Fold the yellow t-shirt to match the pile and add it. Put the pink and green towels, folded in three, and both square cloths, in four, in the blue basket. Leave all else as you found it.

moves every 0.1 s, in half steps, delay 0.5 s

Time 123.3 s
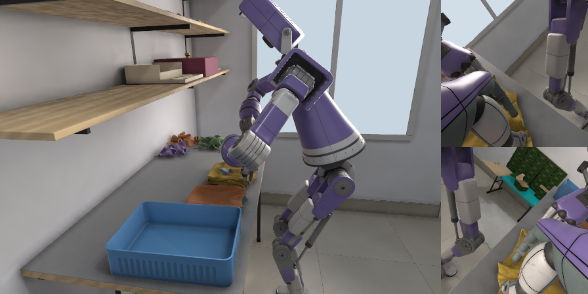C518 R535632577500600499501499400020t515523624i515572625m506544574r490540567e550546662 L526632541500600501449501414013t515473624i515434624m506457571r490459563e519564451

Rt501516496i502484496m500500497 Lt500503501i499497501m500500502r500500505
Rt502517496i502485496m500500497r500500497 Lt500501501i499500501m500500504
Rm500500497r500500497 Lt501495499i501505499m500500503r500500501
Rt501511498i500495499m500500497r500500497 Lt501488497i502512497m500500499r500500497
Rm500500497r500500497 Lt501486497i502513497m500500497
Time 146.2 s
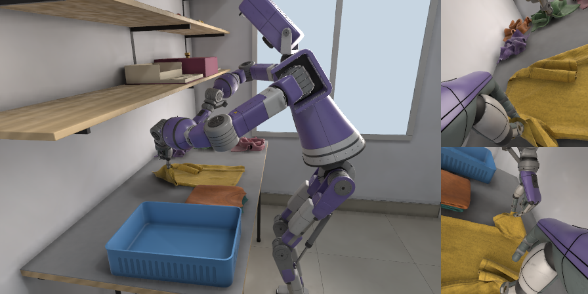C518 R471596586500600500430500428021t515522624i515573625m506543574r490540566e532524655 L437611542499600504527504404000t516460622i517446624m506455563r490457556e498555471

R491546488500490500500t500506499i500494499m500500499r500500499e485522478 L499502496
R496546494t500501500i500498500m499500500r500499500e491522484
R499548497t500506499i500497500m500500499r500500499e493526485
R502550501t500497501i500502501m500500501r500500501e498528489
R499548502t500503500i500498500r500501500e498528489
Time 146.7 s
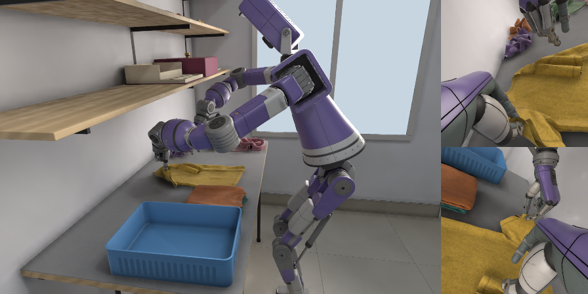C518 R465609575500600500437500422016t515526624i515569625m506544574r490540566e523531645 L435612539498600507530507405000t516460622i517446624m506455563r490457556e500556469

R499542502t500497501i499501501r500500501
R500534500t500498500i499500500
R500524500
R502520501
R499514502
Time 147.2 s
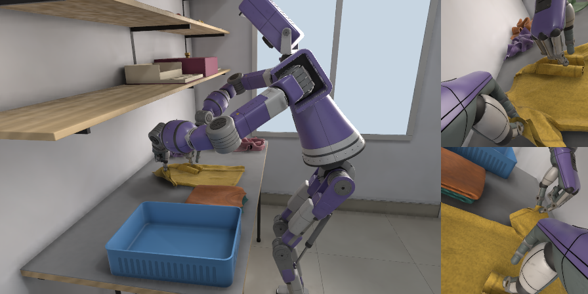C518 R464622574500600500440500420012t515529624i516567625m506544574r490540566e521538641 L435612539498600508531508405000t516460622i517446624m506455563r490457556e500556469

R500512500
R501508498
R500504500
R500502500
hold
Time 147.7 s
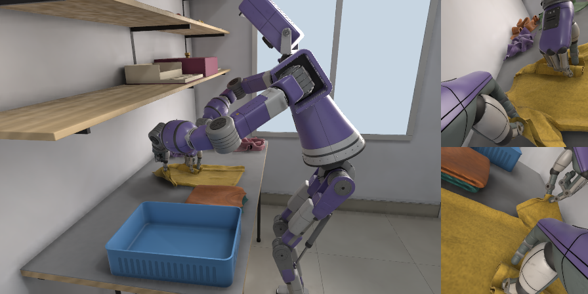C518 R464629574500600500440500420014t515527624i515567625m506544574r490540566e521542640 L435612539498600508531508405000t516460622i517446624m506455563r490457556e500556469

Rt500503500i500498500
Rt500504499i500497499r500500499
Rt501510498i502491498m500500497r500500497
Rt501515496i502485496
Rt501514496i502486496m500500497r500500497
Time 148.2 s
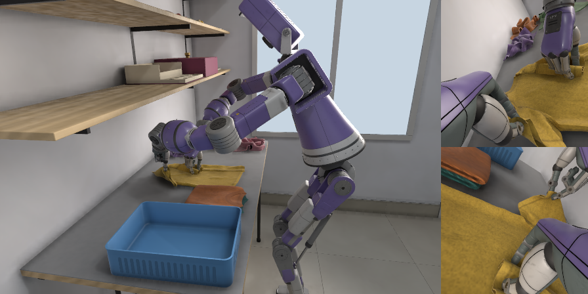C518 R464631574500600500440500420014t515527624i515567625m506544574r490540566e521543639 L435612539498600508531508405000t516460622i517446624m506455563r490457556e500556469

Rt501510497m500500497r500500497
Rt501508498i501493498m500500497r500500497
Rm500500497r500500497
Rt500509497i501492497m500500497r500500497
Rt501510497i502491497m500500497
Ri502490497m500500497r500501497
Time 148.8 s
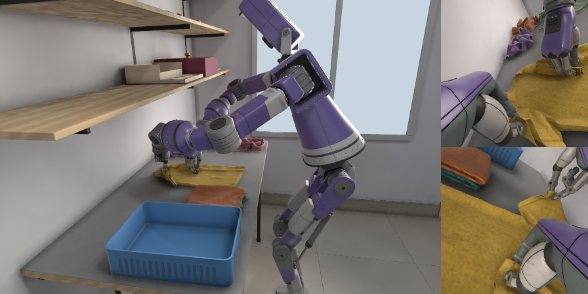C518 R464631574500600500440500420000t516539622i517555622m506544571r490540563e521543639 L435612539498600508531508405000t516460622i517446624m506455563r490457556e500556469

Rm500500497
Rt500511496i501489496m500500497
Rm500501498r500501499
Rt501512496r500502499
Ri502489496
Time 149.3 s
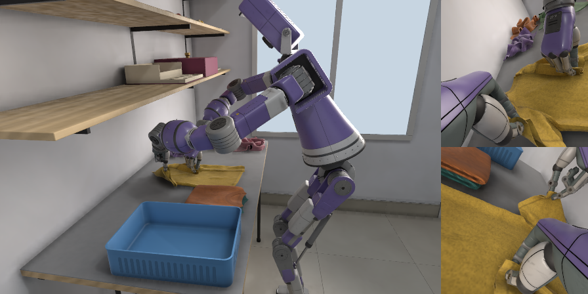C518 R464631574500600500440500420000t516539622i517555623m506544566r490540558e521543639 L435612539498600508531508405000t516460622i517446624m506455563r490457556e500556469

hold
R500498500t501513496
R499488502
R498474506t501513495i502488495
R497466508t501513495i502487495
R499468510
R495470513
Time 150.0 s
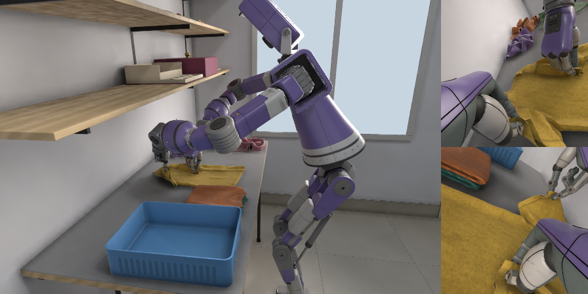C518 R464631574500600500440500420000t516539623i517555624m507545563r490543556e521543639 L435612539498600508531508405000t516460622i517446624m506455563r490457556e500556469

R496470516e504478512
R497472520500502500500e507476515
R496472524497506501500
R495472532497508501500
R492472540497508501500
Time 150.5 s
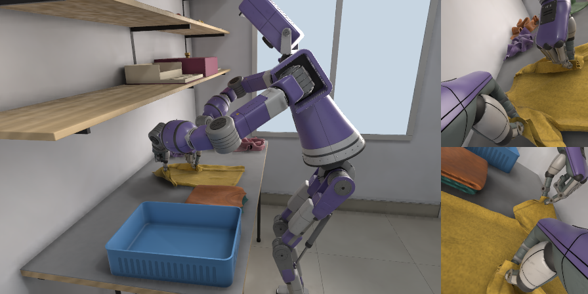C518 R464624576500600500440500420000t516540623i516555624m507545563r490543556e522539642 L435612539498600508531508405000t516460622i517446624m506455563r490457556e500556469

R492474546497508501500
R492476552497508501500
R490474558499506502500
R490476564499506502500
R488476568497508501500e529490525
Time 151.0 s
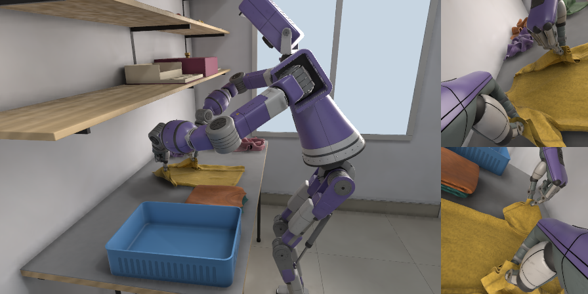C518 R462616583499600499437498423000t516540623i516555624m507545563r490543556e526534648 L435612539498600508531508405000t516460622i517446624m506455563r490457556e500556469

R491480567497508501500
R493486542
hold
hold
hold
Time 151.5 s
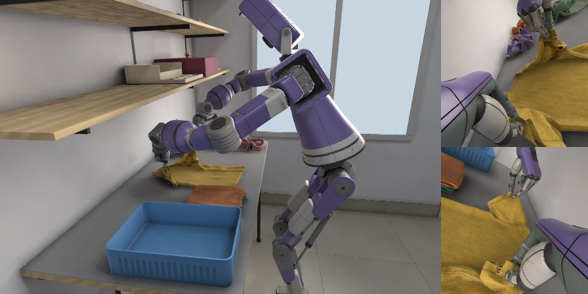C518 R459609598497600497432496427000t515540623i516555624m507545563r490543556e534532655 L435612539498600508531508405000t516460622i517446624m506455563r490457556e500556469

hold
hold
R500500500
hold
hold
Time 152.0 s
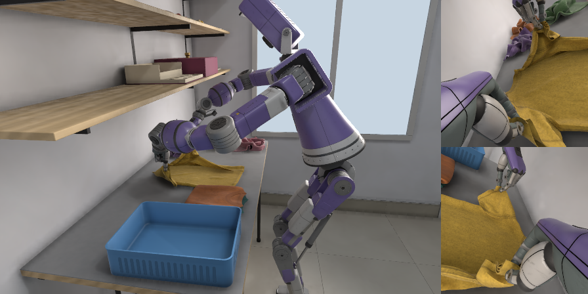C518 R458607605497600496430495429000t515540623i516555624m507545563r490543556e536532657 L435612539498600508531508405000t516460622i517446624m506455563r490457556e500556469

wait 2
R501502504 L499502497502498501500
R497508527499506504500 L491508488502496501500
R495514549496510505500 L487514478504492501500
R496518560496512505500 L483516475506490502500
R496520558496512505500 L483518475506490502500
R496520554496512505500 L483518477503490503500
R497520550496510505500 L485520478503490503500
R496520545496510505500 L486518480506492502500
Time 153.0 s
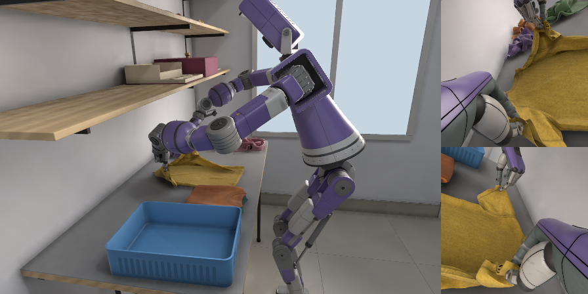C518 R458608609495600496428493431000t515540623i516555624m507545563r490543556e538534659 L434613537497600509533509406000t516460622i517446624m506455563r490457556e501557468

R498524542496512505500 L487518483506492502500
R497524537495512507500e512514502 L489520483503490503500
R498524535497512508500e512514502 L491520484503490503500
R497526531499510504500 L492520487504492501500
R499528525499508502500 L491522488
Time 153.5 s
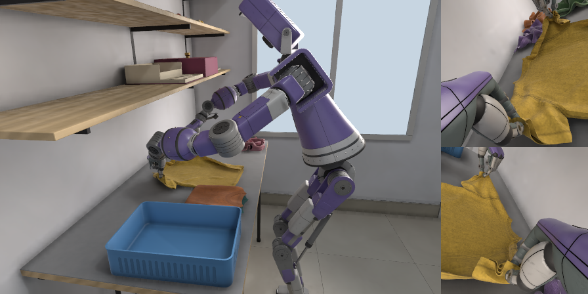C518 R457613623490599492422488439000t515540623i516555624m507545563r490543556e544539661 L430618531494599513541514410000t516460622i517446624m506455563r490457556e503560467

R498526523499506502500 L491520490502496501500
R500530523499506502500 L493522489501496503500
R499530521499506504500 L493522491501496503500
R500530519499506504500 L493520491502496501500
R501532515499506502500t502513495 L494520494502496501500e499504508
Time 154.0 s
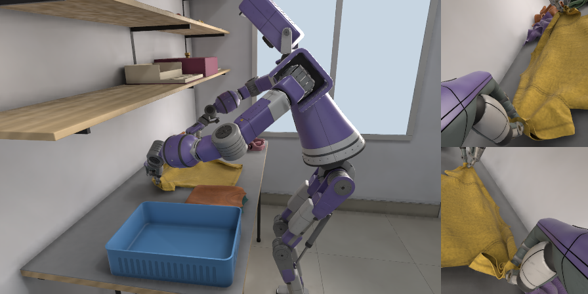C518 R456620632485598491417482447000t515540623i516555624m507545563r490543556e547544661 L427623527491598516547518414000t516460622i517446624m506455563r490457556e504562468

R500532511499506502500 L496522494e500504506
R500520506 L497514497501498503500
hold
hold
L501500498
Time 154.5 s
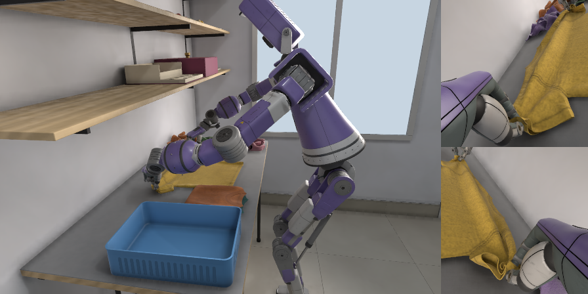C518 R455628638482598490414480452000t515540623i516555624m507545563r490543556e548551659 L425629525490598517550520416000t516460622i517446624m506455563r490457556e505565470

hold
hold
hold
R495500502500498500500 L496500501502500501500
R490500503 L490502503504500501500
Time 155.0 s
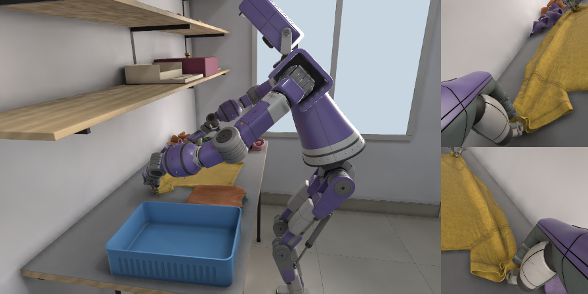C518 R455631638481598490414479454000t515540623i516555624m507545563r490543556e548553658 L424631525489598518551521417000t516460622i517446624m506455563r490457556e505566471

R489502502500496500500 L485502505506500502500
R489502502 L485500505507500505500
R489502502501496498500 L487500506507500505500
R487500502 L489502507505500504500
R487500502500496500500 L487502506506500502500
R489502500500496500500 L488502504506500502500i502511496
R494502500 Lt500493498i501508498m500500502r500501502
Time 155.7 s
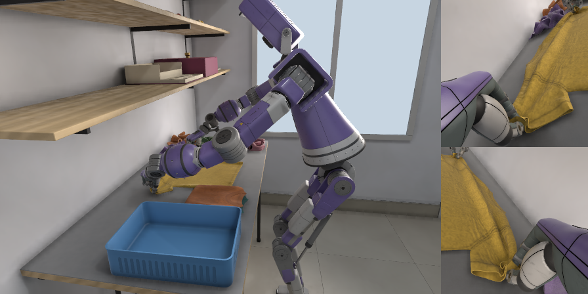C518 R454631639481598490415479452000t515540623i516555624m507545563r490543556e546555656 L422631526487597521550525417000t516460622i517446624m506455563r490457556e504567474

L497500501t499502500i499498500m500500504r500501505
Lt499509501i498491501m500503508r500502509
Lt499510501i498490501m500501509r500502508
Lm500500506r500501505
Lt500505501i499496501m500499503r500500502
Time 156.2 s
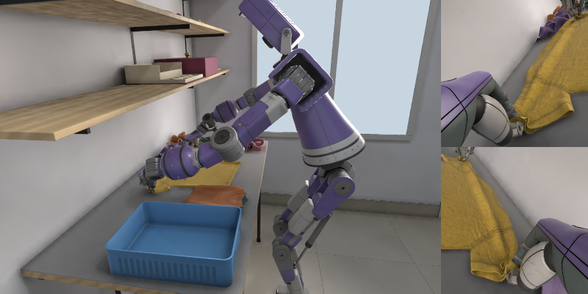C518 R451632639483598489416480450000t515540623i516555624m507545563r490543556e543556653 L419632527485595526549530419000t516460622i517446624m506455563r490457556e503567479

Lt500506501i500495500r500500501
hold
Lt500506501
hold
Lt500506500
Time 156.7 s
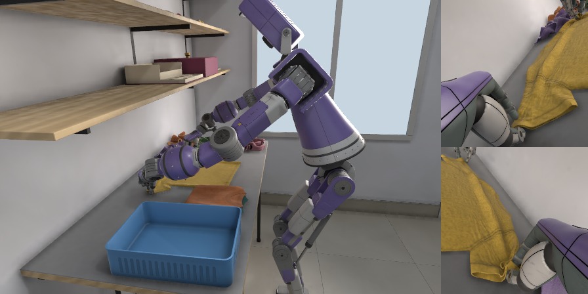C518 R450632639482598489416480449000t515540623i516555624m507545563r490543556e543556653 L419632527485595526549530419008t515470624i515436625m507456573r490460565e503567479

hold
Lt500506500
L501498498t500508501i500498500
L501484496t500508501
L501468496t500509501i499496500
L503456497t500502500
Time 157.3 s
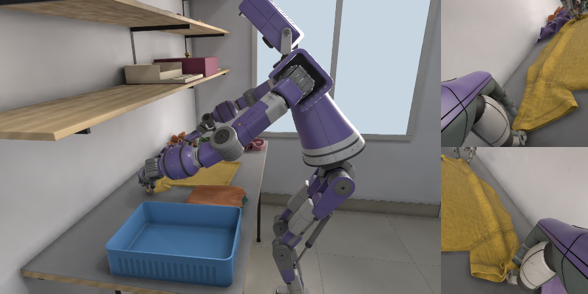C518 R450632639482598489416480450000t515540623i516555624m507545563r490543556e543556653 L419631527485595526549530419014t515473624i515432625m507456574r490460566e503567479

L506452496i500496500
L506452496
L508456496
L513462500498504499500
L522468504494508498500e500476470
